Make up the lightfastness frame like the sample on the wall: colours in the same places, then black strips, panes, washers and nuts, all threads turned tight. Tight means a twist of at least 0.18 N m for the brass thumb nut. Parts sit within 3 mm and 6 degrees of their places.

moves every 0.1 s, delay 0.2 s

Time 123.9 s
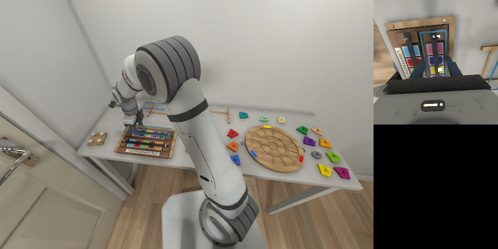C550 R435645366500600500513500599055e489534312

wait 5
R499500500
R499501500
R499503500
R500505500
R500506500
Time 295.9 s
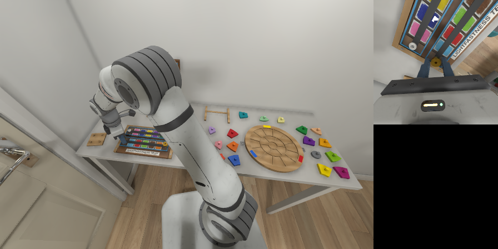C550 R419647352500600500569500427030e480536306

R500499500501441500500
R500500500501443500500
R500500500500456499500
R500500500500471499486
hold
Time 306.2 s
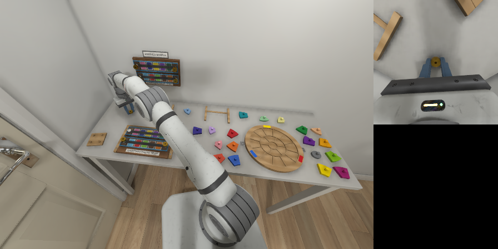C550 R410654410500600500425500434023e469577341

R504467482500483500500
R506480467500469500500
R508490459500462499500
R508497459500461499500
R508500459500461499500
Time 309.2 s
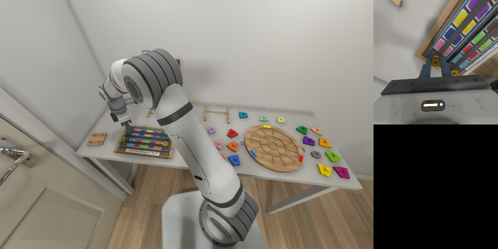C550 R421646369500600500556500417023e481540315

R500501499500544501500
R500500500500554501500
R500500500499556501500
R500500500499556501500
R500500499499556501500
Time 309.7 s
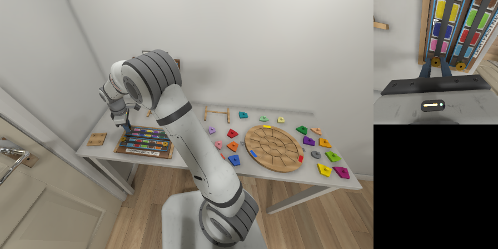C550 R421647369500600500495500400023e480540315

R500500499499556501500
R500500499499556501500
R500500499499556501500
R500500499499556501500
R500500499499556501500
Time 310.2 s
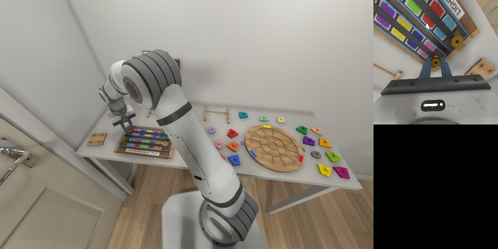C550 R421647369500600501411500454023e480540315

R500500499499556501500
R500499499499556501500
R500499499499557501500
R500499499500557501500
R500499499500556501500
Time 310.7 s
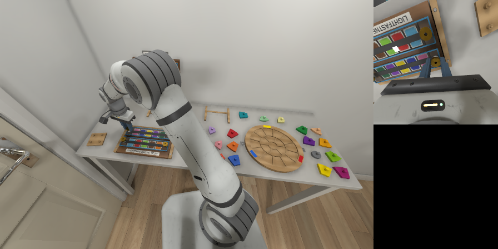C550 R421647368501600500416500554023e480540315

R500499500500556501500
R500499500500556501500
R500499500500556501500
R500499500500552501500
R500499500500533501500
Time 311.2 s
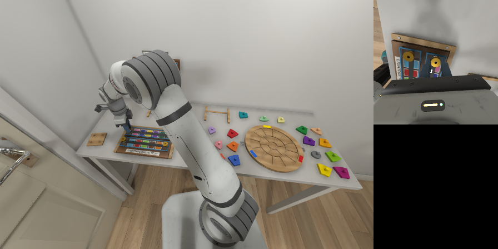C550 R421647368501600500504500600023e480540315

R500499500500512501500
hold
hold
hold
R500499500500498500510
R500499500500492500507
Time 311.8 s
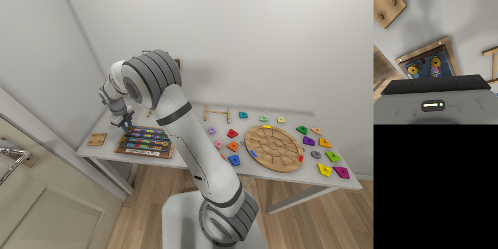C550 R421647368500600500543500590023e480540315

R500499500500473500500
R500499500500453500500
R500500500501443500500
R500500500501441500500
R500500500500441499500
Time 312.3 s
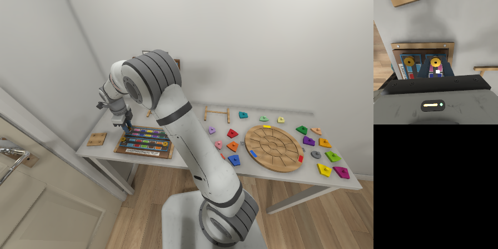C550 R421647369500600500484500599030e480540315

R500500500500441499500
R500500500500441499500
R500500499500441500500
R500500500500441500500
R501500500501441500500
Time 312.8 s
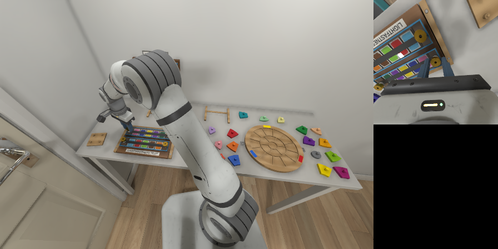C550 R421647368500600500405500530030e480540315

R500499500501441499500
R500499500501441499500
R500500500500440499500
R500500500500441499500
R500500500500441500500
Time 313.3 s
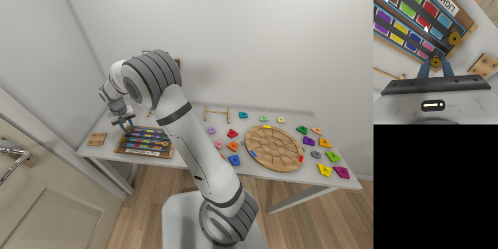C550 R421647369500600500430500428030e480540315

R500500500500441500500
R500500500501441500500
R500500499501441499500
R500499499501441499500
R500499500500441500500
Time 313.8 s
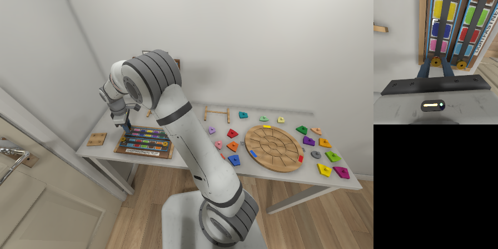C550 R421647368500600500532500405030e480540315

R500500500500441500500
R500500500501441499500
R500500500501441499500
R500500500500443500500
R501500500500456500500
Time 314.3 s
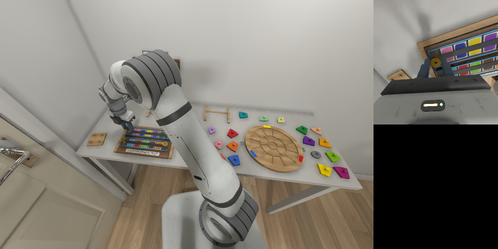C550 R421647368500600500599500486030e480540315

R500500500500471500486
R500499500
R500500500500501500500
R500500500500524500500
R500500500500545500500
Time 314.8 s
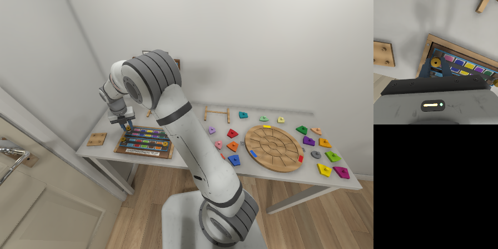C550 R421647369500600500595500530024e480540315

R500500500500555500500
R500500500500557501500
R500500500500557501490
R500500500500556501500
R500500500500556501500
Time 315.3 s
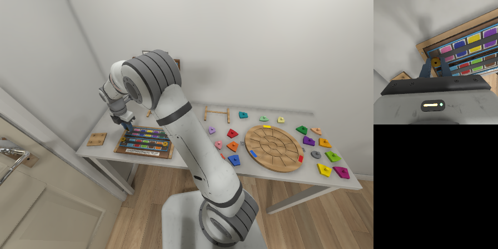C550 R421647369500600500580500439023e480540315

R500500500499557501500
R500500500500557501500
R499500500500556501500
R499500500500556501500
R499500500500557501500
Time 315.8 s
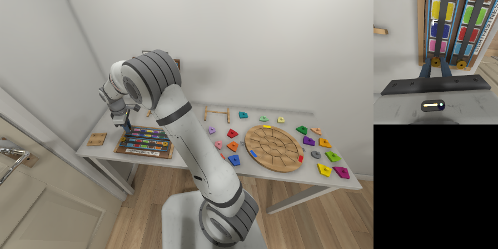C550 R421647368501600500487500401023e480540315

R499500500500557501500
R500500500500556501500
R500500501500556502500
R500500501500557502500
R500500501500557501500
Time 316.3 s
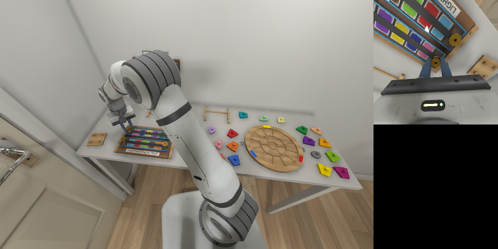C550 R421647368501600500408501462023e480540315

R500500500499556501500
R500500500500556501500
R500500500500557501500
R500500500500557501500
R500500500500556501500
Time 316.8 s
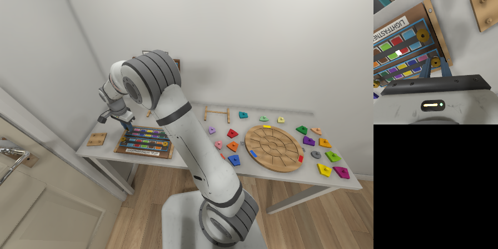C550 R421647368501600500421500562023e480541315

R500500500500556501500
R500500500500557501500
R500500500500557501500
R500500500500553501500
R500500499500533501500
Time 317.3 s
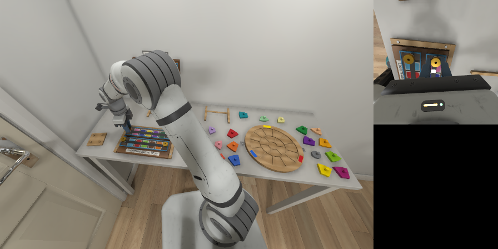C550 R421647369501600500515500599023e480541315

R500500499500512501500
hold
hold
R500500499500497500510
R500500499500491500507
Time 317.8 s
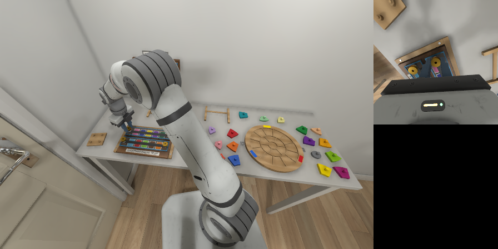C550 R421647369500600500543500590023e480540315

R500500499500472500500
R500499500500452500500
R500499501500443499500
R500499500501441499500
R500500500501441500500
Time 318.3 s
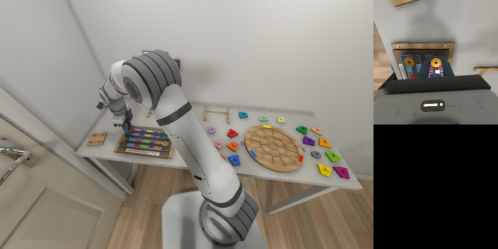C550 R421647369500600500483500599030e480541315

R501500500500441500500
R501500500500441499500
R500500500500441499500
R499500500500441500500
R500500500500441500500
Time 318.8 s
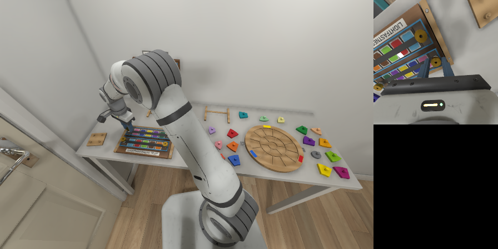C550 R421647369500600500405500530030e480540315

R500500500501441500500
R500499500501441499500
R500499500501441499500
R500500500500441499500
R500500500500441499500
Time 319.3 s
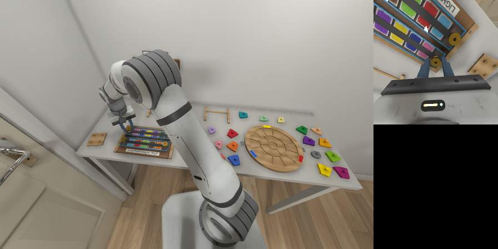C550 R421647369500600500430500428030e480540315

R500500500500441500500
R500500499500441500500
R500500500501441500500
R500500500501441499500
R500499500501441499500
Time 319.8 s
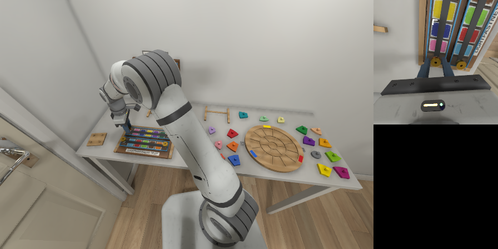C550 R421647369500600500532500405030e480540315

R500499500500441500500
R500500500500441500500
R500500500501441499500
R500500499501443499500
R500500499500456500500
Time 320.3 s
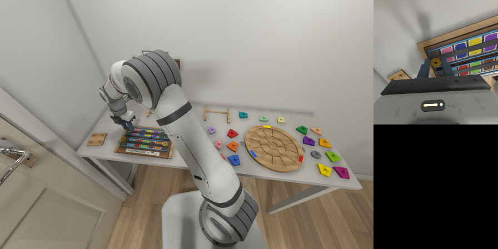C550 R421647369500600500599500486030e480540315

R501500500500471500486
R500500500500487500500
R500499500500501500500
R500499500500524500500
R500500500500545501500
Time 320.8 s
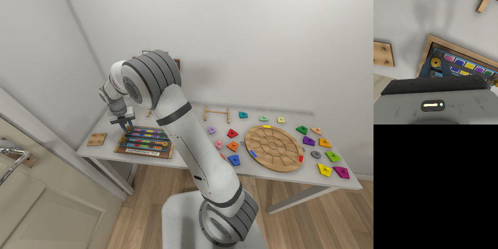C550 R421647368500600500595500530024e480540315

R500499500500555501500
R500499500500557501500
R500499500499557501490
R500499500499556501500
R500499500500556500500
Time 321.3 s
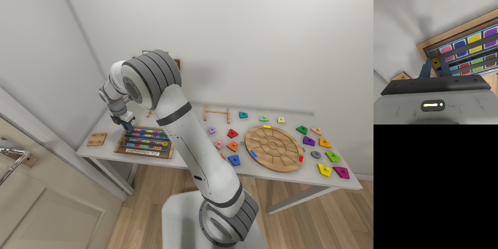C550 R421647368500600500580500440023e480540315

R500500500500557500500
R500499500499557501500
R500499500499556501500
R500499500500556501500
R500499500500557501500
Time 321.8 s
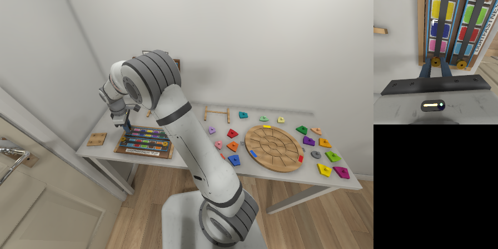C550 R421647369500600500487500401023e480540315

R500500500499557501500
R500500500499556501500
R500500500499556501500
R500499500500557501500
R500499500500557501500
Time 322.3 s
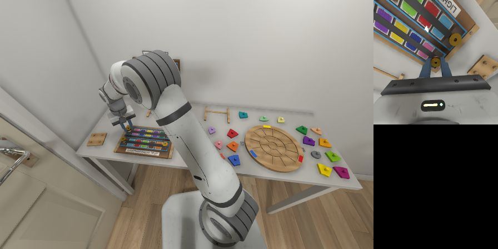C550 R421647369501600500408501462023e480541315

R500499500500557501500
R500500500500556501500
R500500500500556502500
R500499500500557502500
R500499500500557501500
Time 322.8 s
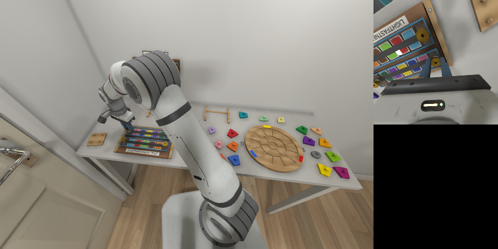C550 R421647369501600500421501562023e480541315

R500499500500556501500
R500499500500556501500
R500500500500557501500
R500500500500553501500
R500499500500533501500
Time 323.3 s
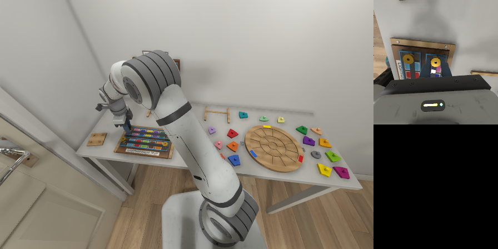C550 R421647369500600500515500599023e480541315

R500499500500512500500
hold
hold
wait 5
R500498500500498500510
R500498500500492500507
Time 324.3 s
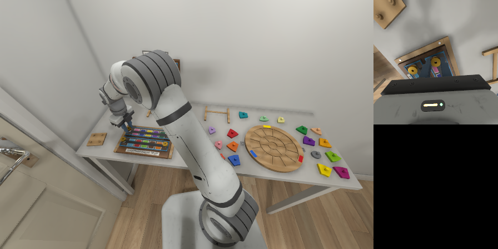C550 R421647369500600500543500590023e480541315

R500498500500472500500
R500500500500452500500
R500501500500443500500
R500500499500442499500
R500500499501441499500
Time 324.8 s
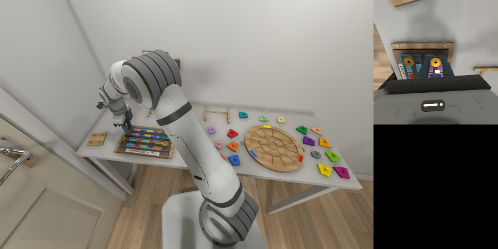C550 R421647369500600500483500599030e480540315

R500500500501441500500
R501500500500441500500
R501499500500441499500
R500500500500441499500
R499500500500441500500
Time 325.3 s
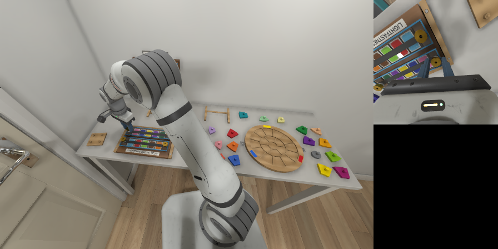C550 R421647369500600500405500530030e480540315

R500500500500441500500
R500499500501441499500
R500500500501441499500
R500500500500441500500
R500500500500441500500
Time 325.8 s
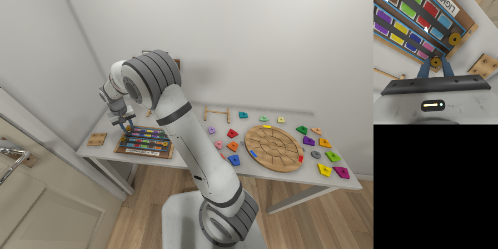C550 R421647369500600500430500428030e480540315

R500499500501441499500
R500500499501441499500
R500500500500441500500
R500500500500441500500
R500499500501441500500
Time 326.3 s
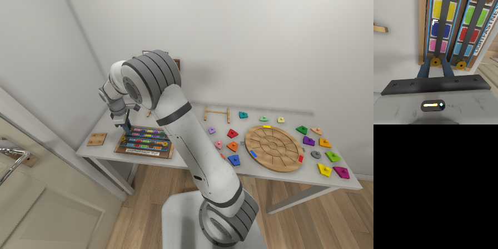C550 R421647369500600500532500405030e480540315

R500499499501441499500
R501500500501441499500
R500500500500441500500
R500500500500443500500
R500500500501456500500
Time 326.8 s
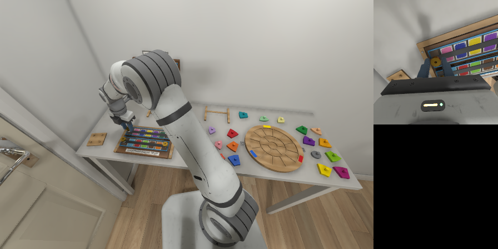C550 R421647369500600500599500486030e480540315

R500500500501471500486
R500499500500486500500
R500499500500501500500
R500500500500525500500
R500500500499545500500
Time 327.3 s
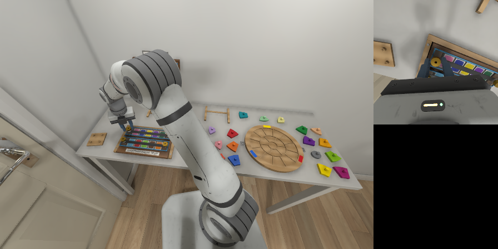C550 R421647369500600500595500530024e480540315

R500500500499554500500
R500500500500557501500
R500500500500557501490
R500500500500556501500
R500500500500556501500
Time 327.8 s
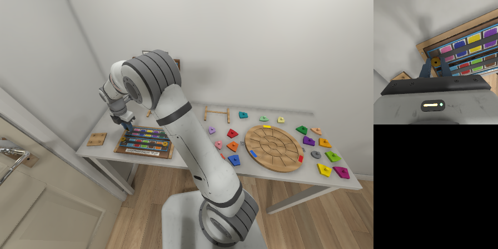C550 R421647369500600500580500440023e480540315

R500500500499557501500
R500500500499557501500
R500500500500557501500
R500500500500556500500
R500500500499556501500
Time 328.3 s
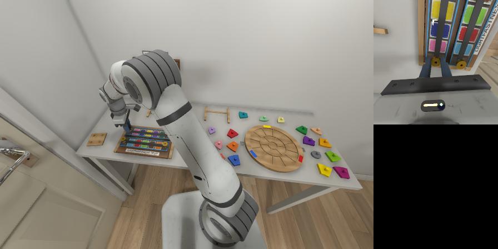C550 R421647369500600500487500401023e480540315

R500500500499557501500
R500500500499557501500
R500500500500556501500
R500500500500556501500
R500500500499557501500
